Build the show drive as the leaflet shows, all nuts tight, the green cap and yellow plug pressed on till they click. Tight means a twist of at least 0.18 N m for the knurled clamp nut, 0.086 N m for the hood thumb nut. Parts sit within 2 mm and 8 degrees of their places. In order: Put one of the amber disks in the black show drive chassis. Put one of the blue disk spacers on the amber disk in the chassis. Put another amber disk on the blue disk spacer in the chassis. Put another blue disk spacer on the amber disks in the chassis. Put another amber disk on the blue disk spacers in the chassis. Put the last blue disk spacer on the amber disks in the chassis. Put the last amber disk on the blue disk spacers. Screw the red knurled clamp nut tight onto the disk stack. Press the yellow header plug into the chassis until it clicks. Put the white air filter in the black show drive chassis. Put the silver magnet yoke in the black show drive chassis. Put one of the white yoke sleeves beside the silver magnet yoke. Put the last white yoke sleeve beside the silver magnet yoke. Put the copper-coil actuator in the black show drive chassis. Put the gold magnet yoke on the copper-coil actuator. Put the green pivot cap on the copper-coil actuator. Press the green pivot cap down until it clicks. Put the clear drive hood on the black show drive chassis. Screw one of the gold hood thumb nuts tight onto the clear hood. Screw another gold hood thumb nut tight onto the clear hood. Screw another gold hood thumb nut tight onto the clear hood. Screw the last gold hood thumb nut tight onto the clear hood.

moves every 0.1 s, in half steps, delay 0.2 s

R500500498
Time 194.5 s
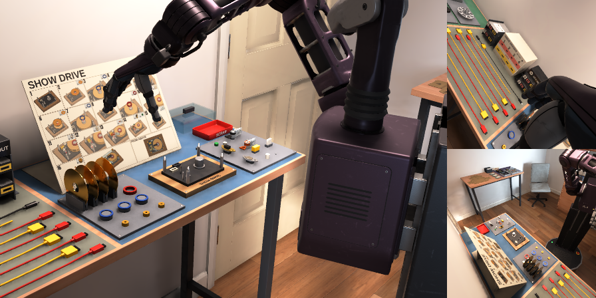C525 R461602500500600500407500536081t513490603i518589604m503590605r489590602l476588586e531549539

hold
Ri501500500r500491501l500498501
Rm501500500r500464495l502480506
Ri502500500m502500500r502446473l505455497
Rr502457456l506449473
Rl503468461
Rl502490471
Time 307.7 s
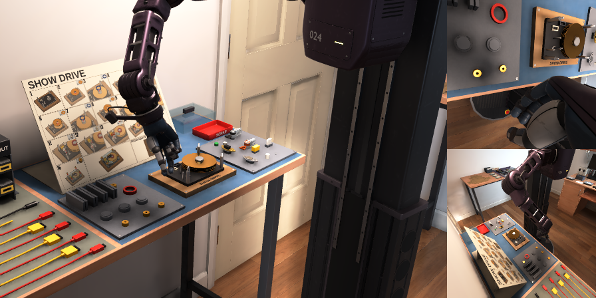C525 R472659557533574441522554581012t513527604i520551605m505552605r492534555l482533550e467563606

R428490574556492538500
R440484556542494534500
R454484538530496528500
R472488520518498518500
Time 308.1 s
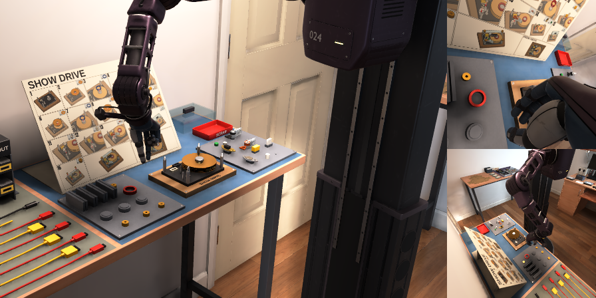C525 R456661579514598485507515599012t513527604i520551605m505552605r492534555l482533550e466563600

R488492508510498508500
hold
hold
R504500498
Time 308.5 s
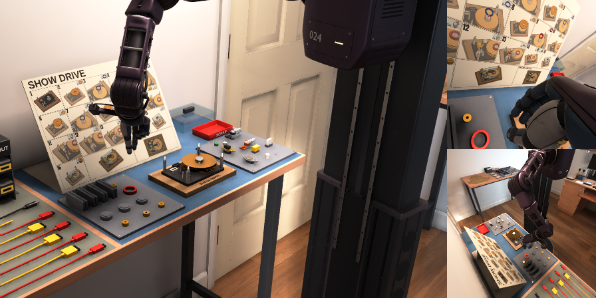C525 R448659585500600500503500600012t513527604i520551605m505552605r492534555l482533550e465563598

hold
hold
R506522500500492500500t500496500i500504500m500504500
R508546500500484500500t500485500i500515500m500515500
R510564500500478500500
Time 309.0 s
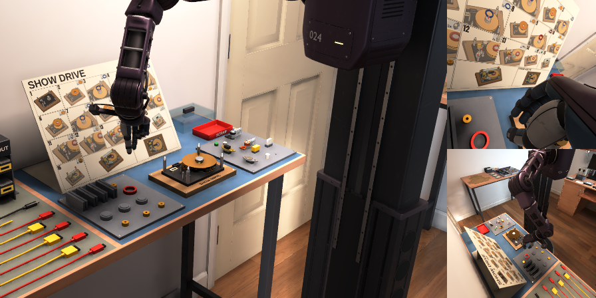C525 R448659585500600500503500600012t513527604i520552605m505552605r492534555l482533550e465563598

R508566500500478502500t500490500
R508560500500482502500e512548488
R506544500
R504524500
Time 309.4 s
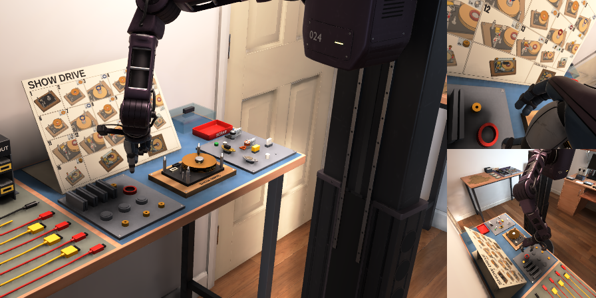C525 R450673585500600500487500599041t512513604i520566605m505566605r492534555l482533550e466573593

R502508498
hold
hold
R496518496
R490536494
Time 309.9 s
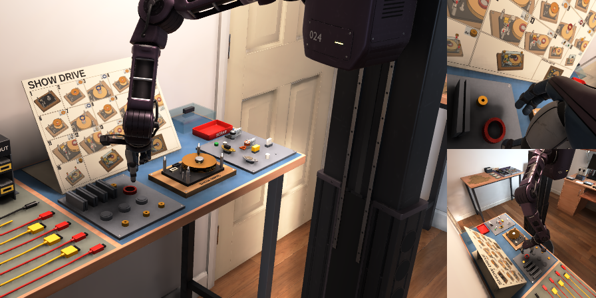C525 R450677585500600500486500599042t512512604i520566605m505567605r492534555l482533550e467576592

R490540494500498500500e514540486
R496532496e514534494
R500526498
R502522498
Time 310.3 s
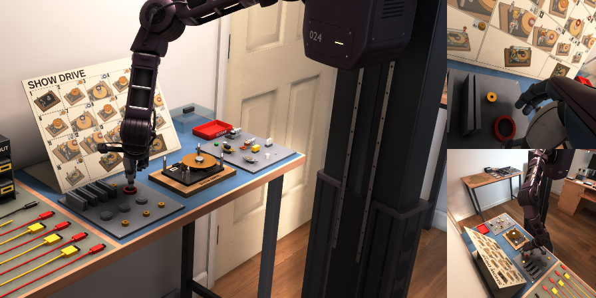C525 R448683584500600500486500599042t512512604i520566605m505567605r492534555l482533550e469582589

R502514498
hold
hold
hold
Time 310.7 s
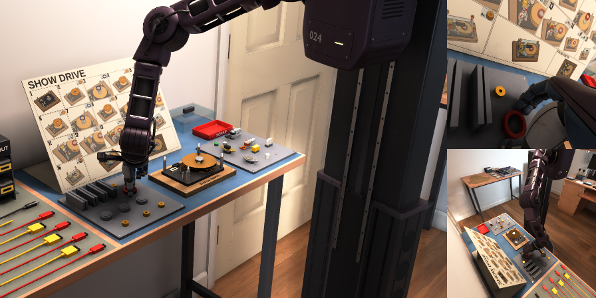C525 R448687584500600500485500599042t512512604i520566605m505567605r492534555l482533550e470585587

Rt500506500i500495500m500496500
R502498500
Ri500495500m500496500
Rt500504500i500496500m500496500
Rt500499500i500501500m500496500
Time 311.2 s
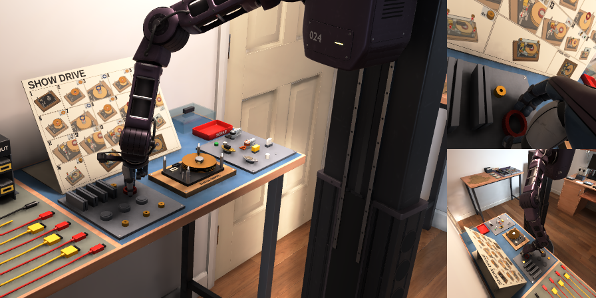C525 R448687584500600500485500599033t513517604i520562605m505563605r492534555l482533550e470585587

Rm500496500
Rt500504500i499498500m500499500
Rt501511498i499495499m500498499r500500498l500501498
Rm500499499l501500498
Rt500507499i500497500m500498499r500500497l501500498
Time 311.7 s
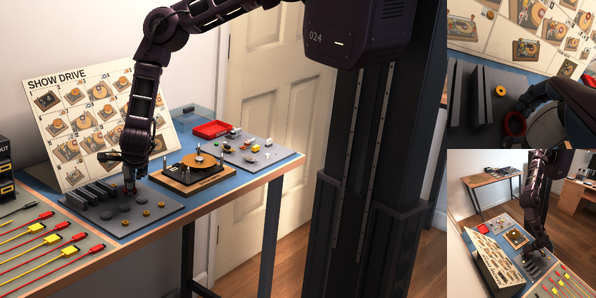C525 R448687584500600500485500599032t512516604i520562605m505560605r492534555l482533550e470585587

Rt500507499i500496500m500496499l501500498
Rt500508498i499494499r500500498
Rt501509498m500495499r500500498l500500498
Rt501511498i499494499m500494499r500500498l500500498
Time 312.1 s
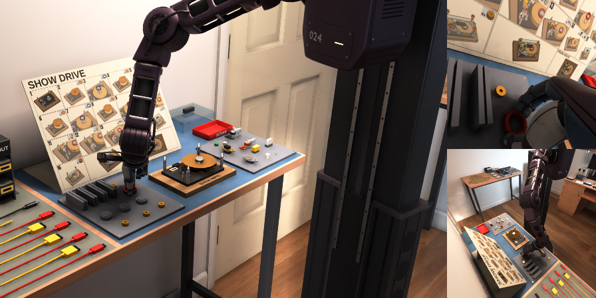C525 R448687584500600500485500599030t513519604i520561605m505561605r492534552l483533547e470585587

Rr500500498
R502496500t501512498i500494499r500500498l500501498
R502484500r500501498
R502468500m500494498
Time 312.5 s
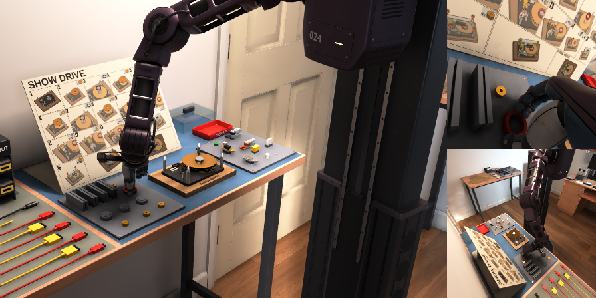C525 R448687584500600500485500599029t513519604i520561605m505560605r492534550l482533545e470585587

R502444498t501512497i499493499r500501499l500501499
R506428504500502500500t501513497r500501499
R530428520500506500500t501514497m500493498
R556440540500510500500t501515497
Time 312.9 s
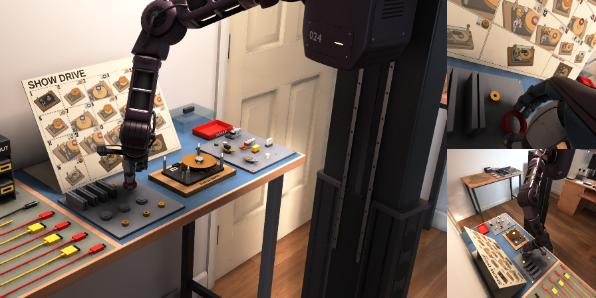C525 R448681584499600500485500599029t513519604i520560605m505560605r492535548l482534543e468580590

R578464558502512500500i499492498r499501499
R590486568502516500500
R594498570502516500500
R596500570500516500500
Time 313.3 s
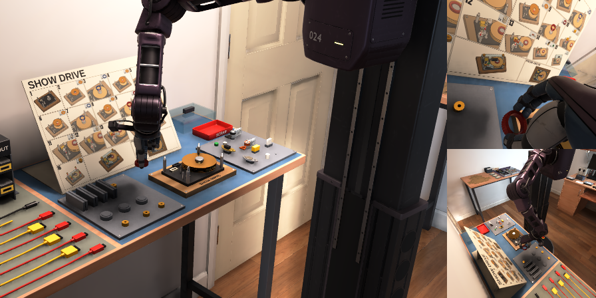C525 R457669591499600500491500600029t513519605i520560605m505560605r492536547l482535543e468571603

R594500568502516498500
R592500568502516498500e522492542
R586500564502516500500e524496540
R576506554500514500500e526502538
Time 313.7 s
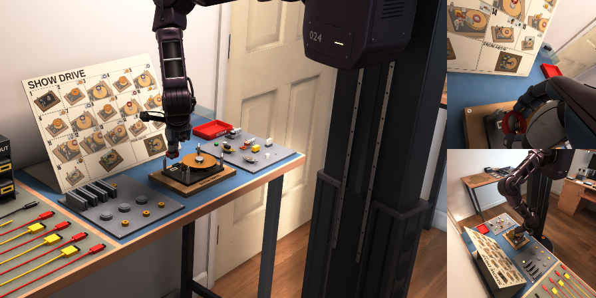C525 R478669607499600501504499600029t512519605i520560605m505560605r491536547l482535543e475570617

R550522534
R522534516
R504526502
R500510498502502500500
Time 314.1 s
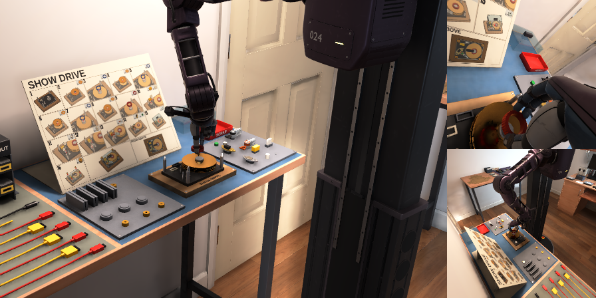C525 R491672617499600501511499599029t512519605i520560605m505560605r491536547l482535543e478572620

hold
hold
hold
R502504498498500498500
